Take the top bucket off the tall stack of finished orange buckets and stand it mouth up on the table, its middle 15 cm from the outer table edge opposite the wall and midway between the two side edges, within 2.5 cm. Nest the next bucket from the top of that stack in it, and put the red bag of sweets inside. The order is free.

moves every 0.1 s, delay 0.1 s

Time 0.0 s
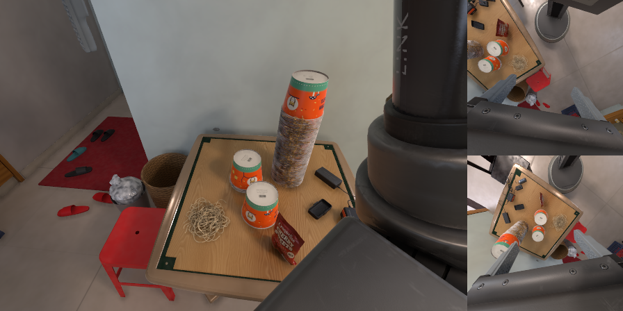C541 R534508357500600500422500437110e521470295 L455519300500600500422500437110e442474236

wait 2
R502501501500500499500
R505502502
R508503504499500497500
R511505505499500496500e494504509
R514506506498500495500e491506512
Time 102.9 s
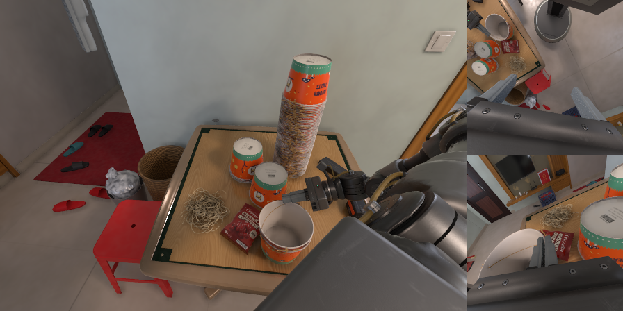C541 R544649361408538506514518597003e623562336 L455519300500600500422500437110e441474237

R499506500
R500506500
R500506500
R500500500
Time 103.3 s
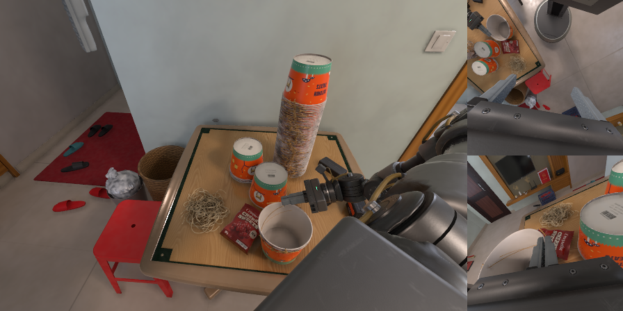C541 R544651362408538506514518597003e622564337 L455519300500600500422500437110e441474237

hold
hold
hold
hold
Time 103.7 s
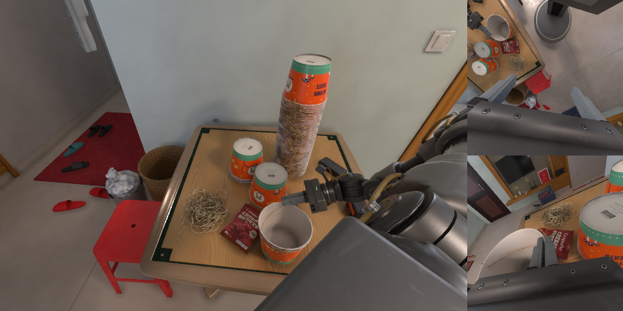C541 R544652362408538506514518597003e622564337 L455519300500600500422500437110e441474237

R500499499
hold
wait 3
R500500500500500500527
hold
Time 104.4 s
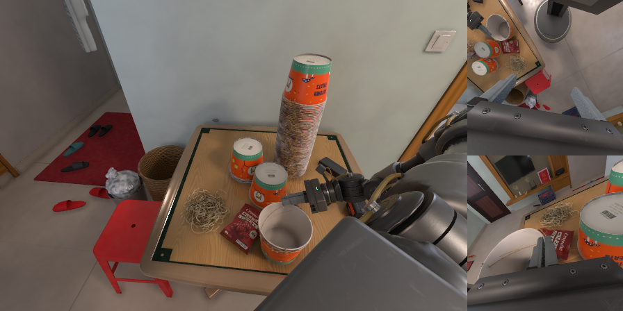C541 R544652361408538506514518597003e623564337 L455519300500600500422500437110e441474237

hold
hold
hold
hold
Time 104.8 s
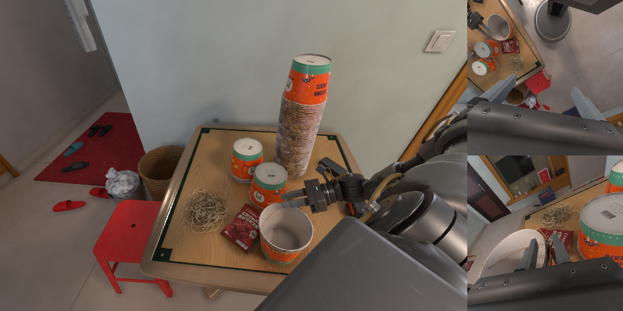C541 R544652362408538506514518597030e622564337 L455519300500600500422500437110e441474237

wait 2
R500498500 L500499500
R500493500e500493500 L500494500e500494500
R500485500e500485500 L499485499e500485500
R500477500e500477500 L499476499e499477500
R500471499e501471499 L499470499e495475500
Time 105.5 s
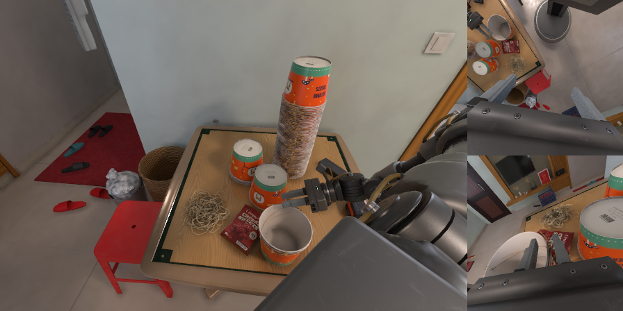C541 R544651362408538506514518597030e623565336 L455519300500600500422500437110e441475236

R500470499e501471499 L500470499e495476500
R500473500e501473500 L500473500e497476500
R499475500e500475500 L500475500e500476500
R500477500e500477500 L500477501e501476500
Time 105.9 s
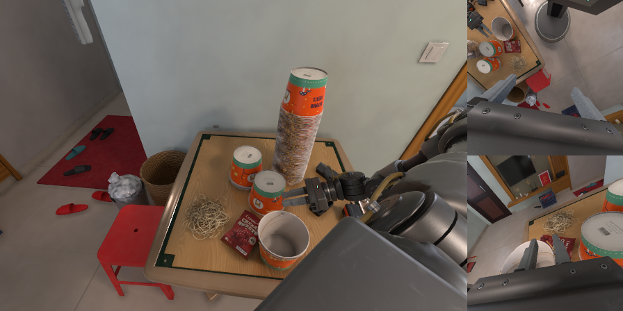C541 R544650362408538506514518597030e623564337 L455517300500600500422500437110e440475237

R500478500e500478500 L500478500e502477500
R500484499e499483501 L500483500e507477501
R499491499 Le507484501
hold
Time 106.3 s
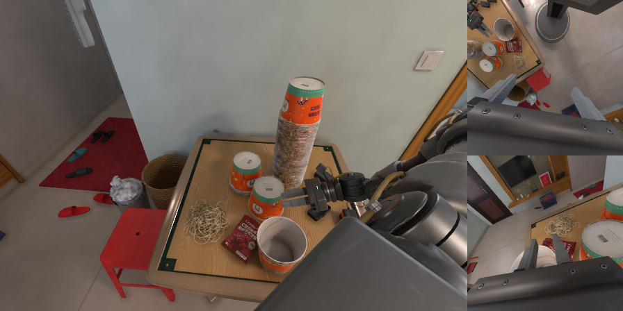C541 R544651362408538506514518597030e623564337 L455519300500600500422500437110e440475236

hold
R500499501
hold
hold
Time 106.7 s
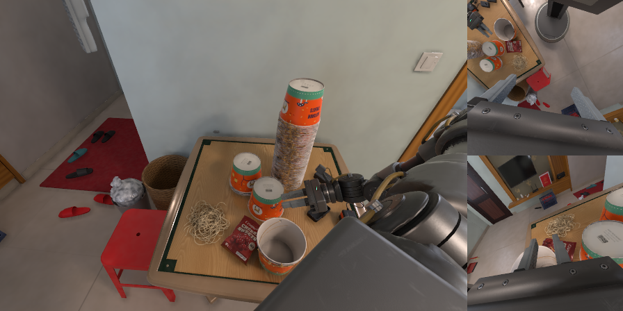C541 R544652361408538506514518597030e622564337 L455519300500600500422500437110e442474236

R496502501503496494530
R493506503506492488500 L500499499
R491508505508489484500
R491510505509488483500
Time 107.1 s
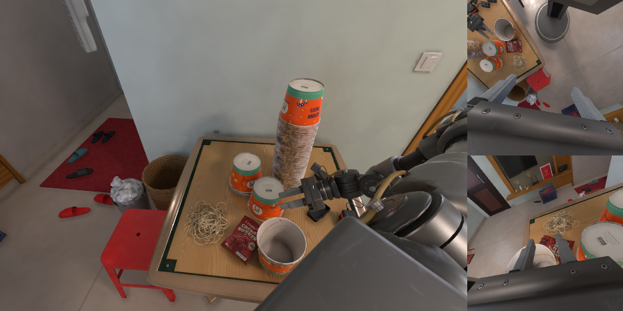C541 R542653362410544503510514598041e622563337 L455519300500600500422500437110e441474237

R491509505509488483500
R492509505509489484500
R492508505508489484500
R492509505508489484500
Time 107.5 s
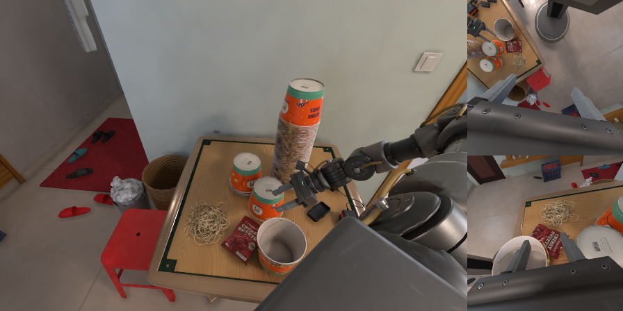C541 R539657364422562497497502600060e622562338 L455519300500600500422500437110e442474236

R492508506509489483500
R493508506509489483500
R492508507509489483500
R492508507508489484500
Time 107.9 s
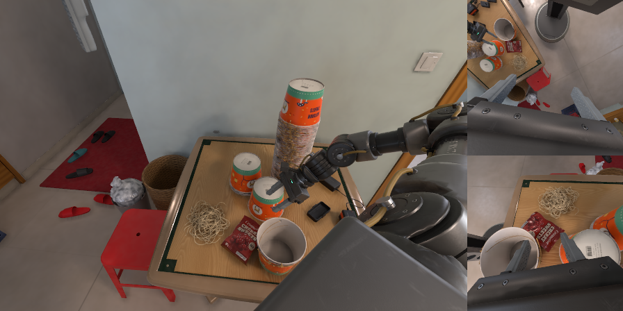C541 R536660367440580495480491598060e619565341 L455519300500600500422500437110e441474236

R492508507508489484500
R493508507508490484500
R493508507509490483500
R493507507509489483500
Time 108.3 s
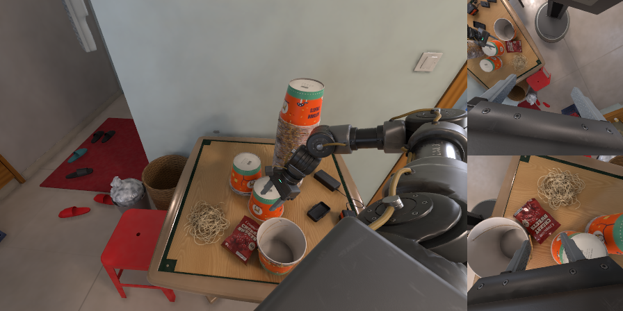C541 R533663369456590496466487593060e612572346 L455519300500600500422500437110e441474237

R493506507509489483500
R493507508509489483500
R492510508509489484500
R491514509509489484500
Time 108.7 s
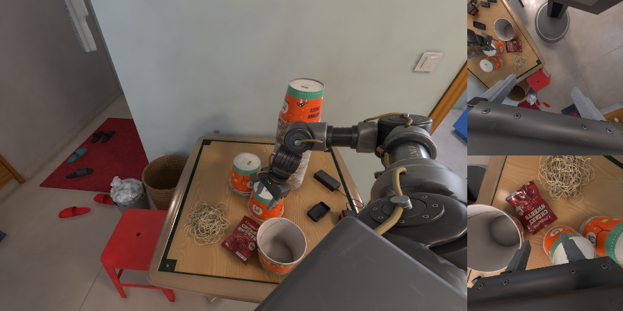C541 R530666373480598503448486584060e601579353 L455519300500600500422500437110e441474237

R491520509508489484500
R490525510508490483500e454515517
R490527511509490484500e450508517
R489528512509489484500e447505516
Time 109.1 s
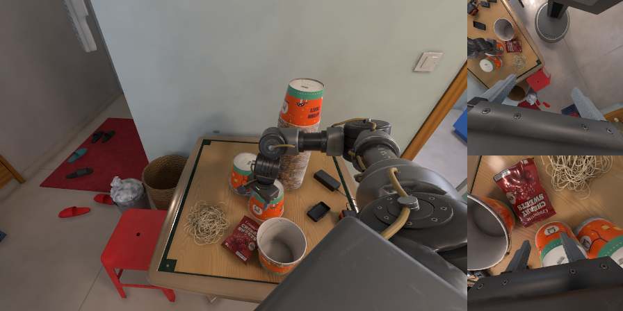C541 R527674377499599513434490574060e586586359 L455519300500600500422500437110e441474237

R490529511509489483500e445506513
R490529511509490484500e444507510
R493530509508491487500e452508505
R496534506506493490500
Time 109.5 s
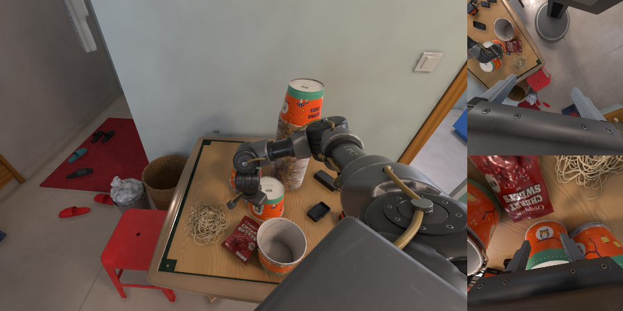C541 R523685381518595525423498563060e566588364 L455519300500600500422500437110e442474237

R501537500
R505539496
R505526496
R502512498
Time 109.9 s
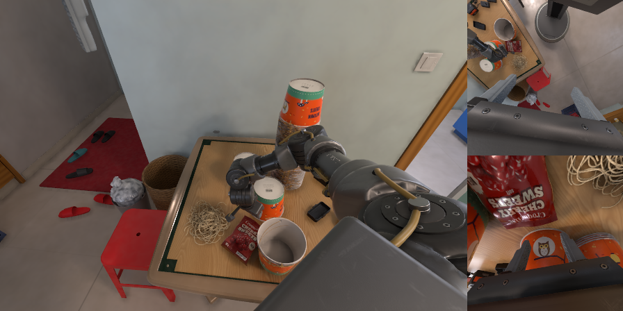C541 R523698382523593530420501560060e556595363 L455519300500600500422500437110e442474237

hold
hold
hold
R501500500
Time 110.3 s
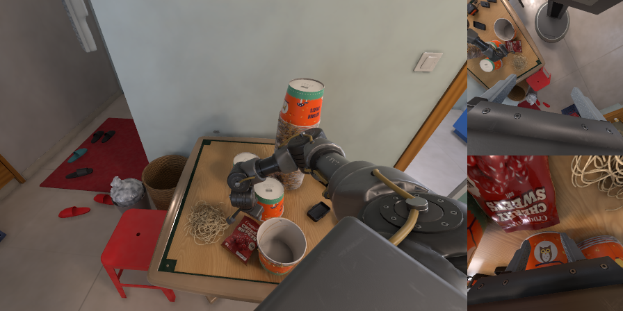C541 R524701381523593530420500560060e555597362 L455519300500600500422500437110e441474237

R502503500
R502505500
R502506500
R502506500
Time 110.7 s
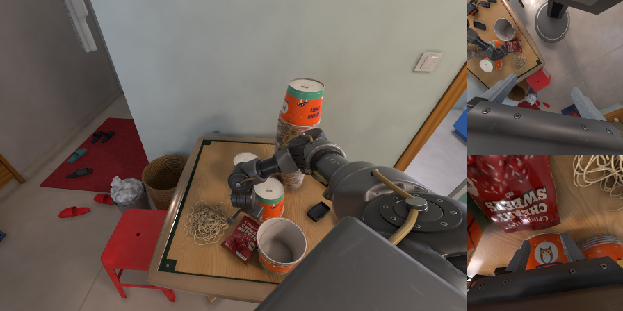C541 R524702381522593530420500560060e556597362 L455519300500600500422500437110e441474237

R502506500
R502506500
R503505500
R503505500
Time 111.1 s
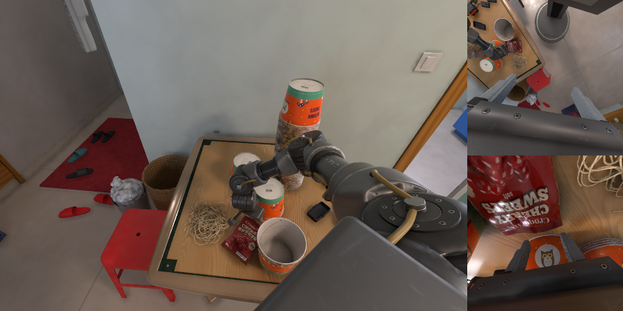C541 R525704382523593530420500560060e556598361 L455519300500600500422500437110e442474237

R502505500
R502506500
R502506500
R501506500
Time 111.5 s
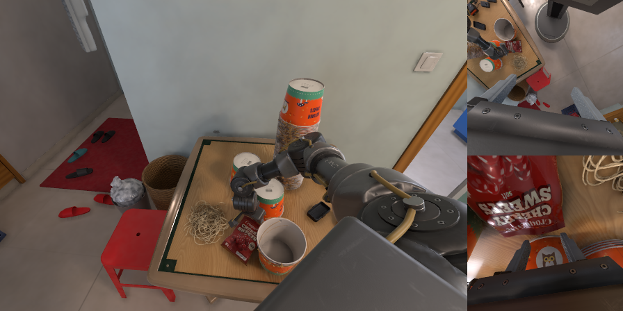C541 R526706382522593530420500560060e556599361 L455519300500600500422500437110e441474237

R500506500
R500507500
R500506500
R499506500
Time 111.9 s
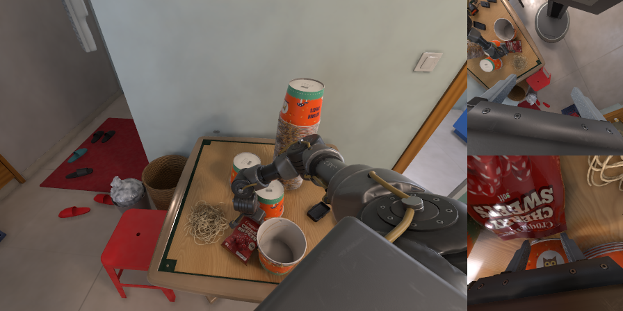C541 R526709382523593530420500560060e555601360 L455519300500600500422500437110e441474237

R499506500
R500506499
R500504499
R500500500
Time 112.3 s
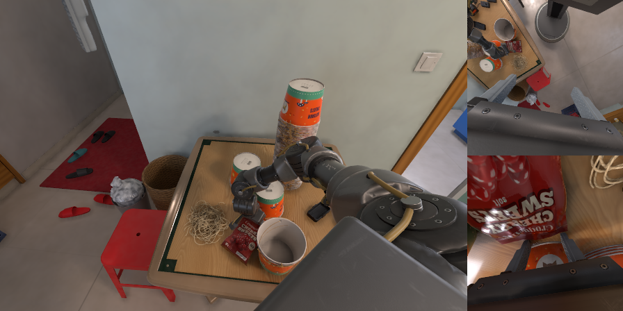C541 R526711382522593530420500560060e555602360 L455519300500600500422500437110e441474237

hold
R500500500
hold
hold
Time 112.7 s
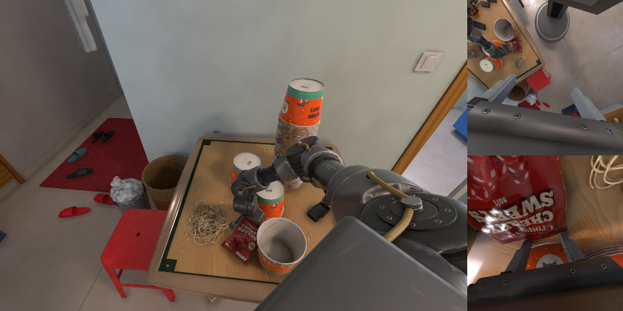C541 R526711382522593530420500560060e555602360 L455519300500600500422500437110e441474236

hold
hold
R498499496
R495499492
R490499486
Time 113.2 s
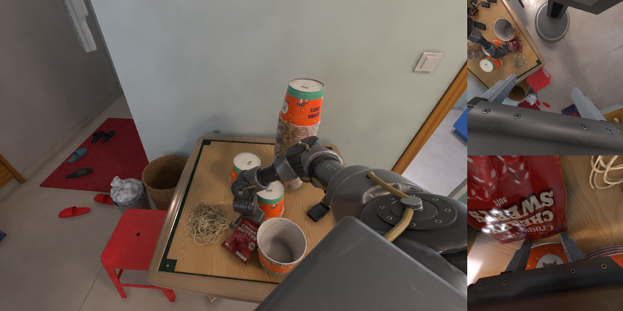C541 R526711382522593530420500560060e555602360 L455519300500600500422500437110e441474237

R486500482
R481500477
R478500473
R476500470
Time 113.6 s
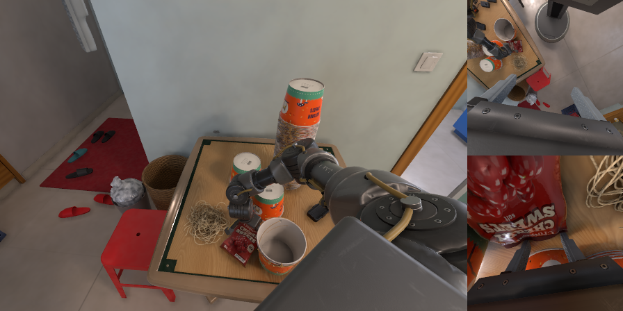C541 R521711375522593530420500560060e551604359 L455519300500600500422500437110e441474237

R477500469
R478500469
R479500471
R481500475
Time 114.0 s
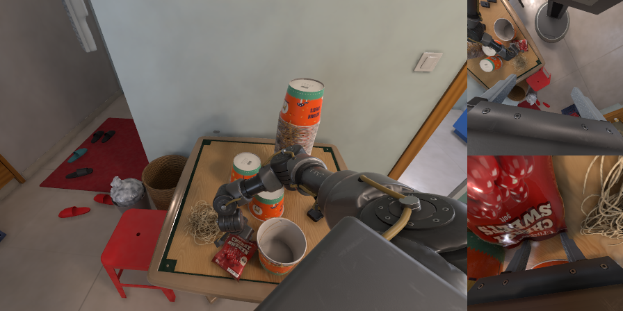C541 R513711364522593530420500560060e543607356 L455519300500600500422500437110e442474237

R485500480
R489500485
R493500489
R496500494
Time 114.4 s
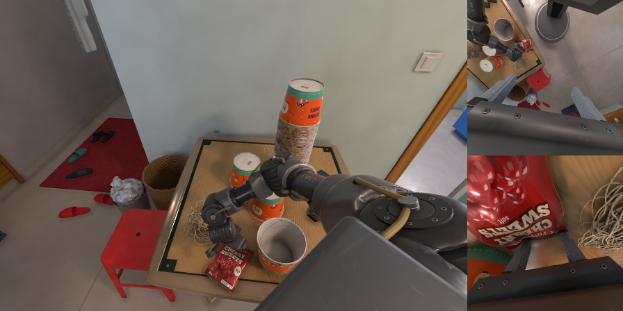C541 R506711356522593530420500560060e537610354 L455519300500600500422500437110e442474237

hold
hold
hold
hold
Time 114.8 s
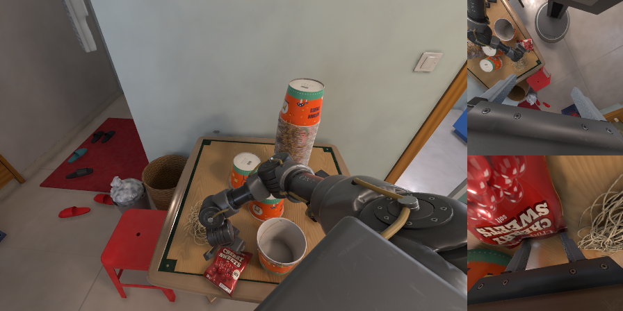C541 R505711354522593530420500560060e535611353 L455519300500600500422500437110e441474237

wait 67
R503493504
R505486508500502501500e505488509
R504478507499508502500e504480513
R501475502497515503500e501476514
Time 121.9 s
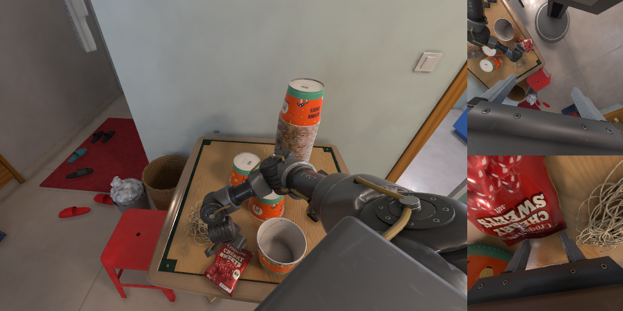C541 R507708356522593529421500561060e537609355 L455519300500600500422500437110e441474237

R499473499496519504500e500474514
R498474498495519505500e502475514
R498480497495519505500e503478512
R500488496495519504500e503482509
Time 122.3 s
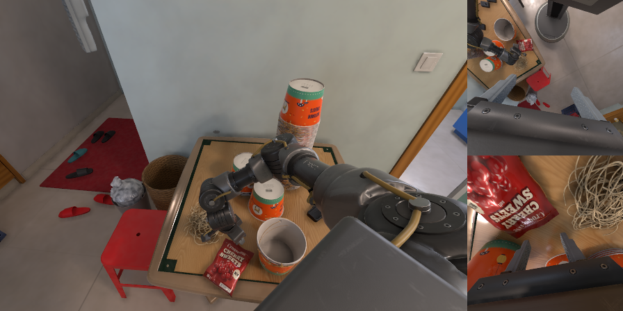C541 R506698356522596519437499578060e537599360 L455519300500600500422500437110e442474237

R500494494496520504500e503486506
R499497493496519505500e504487506
R500498493496519505500e507489505
R500497494496519505500e510493504
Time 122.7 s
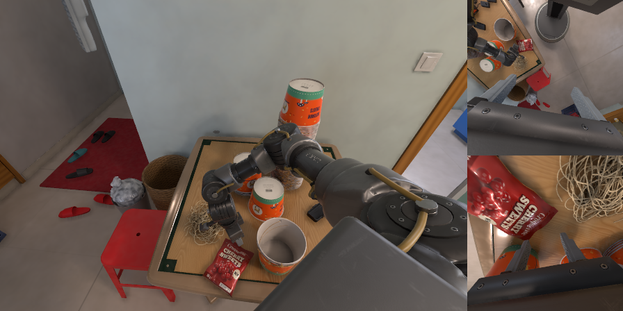C541 R506695354520598508459500591060e539593363 L455519300500600500422500437110e441474237

R500497494495519505500
R499497494495519505500
R500497494495519505500
R499497494496519505500
